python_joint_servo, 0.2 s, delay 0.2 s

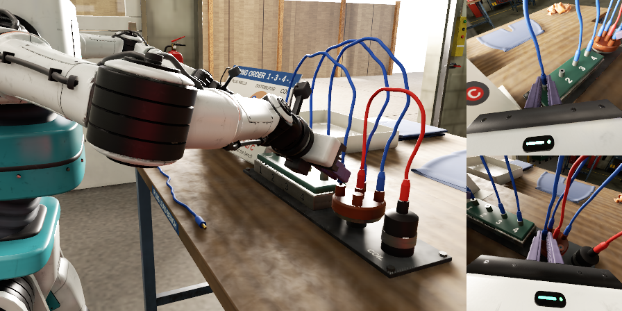R joints 77 59 -92 108 -141 31 49, 621 -192 114, 76 37 -54, 44 -90 0, 13. L joints 88 50 -106 105 -146 30 62, 625 131 108, 73 -41 -55, -49 -87 0, 13. Torso joints 378. Base. Camera 190 -866 380, 28 92 -28, 96 -30 0
right.servo_j([1.350, 1.034, -1.612, 1.879, -2.456, 0.546, 0.862])
right.gripper.move(0.013)
left.servo_j([1.530, 0.872, -1.844, 1.840, -2.550, 0.521, 1.077])
left.gripper.move(0.013)
torso.move(0.378)
base.move(0.000, 0.000, 0.000)

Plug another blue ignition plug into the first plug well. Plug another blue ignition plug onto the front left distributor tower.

right.servo_j([1.309, 1.026, -1.602, 1.862, -2.505, 0.525, 0.887])
right.gripper.move(0.000)
left.servo_j([1.486, 0.871, -1.830, 1.827, -2.598, 0.510, 1.095])
left.gripper.move(0.000)
